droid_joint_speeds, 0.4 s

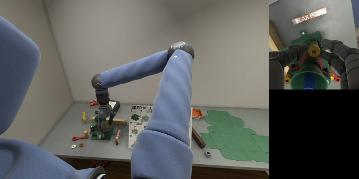R joints 109 14 -111 118 -67 8 31, 593 68 125, 1 1 -100, -95 30 -1, 27, tips 0 -25 176, 15 24 178, -15 24 178. Torso joints 684. Base. Camera 10 -239 798, 84 16 -51, 19 -98 -1

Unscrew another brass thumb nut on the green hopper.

[-0.01, 0.01, 0.03, 0.11, -0.02, -0.03, 0.14, 0.81, 0.000, 0.000, 0.000, 0.000, 0.000, 0.000, 0.000, 0.000, 0.000, 0.000, 0.000, 0.000, 0.002]
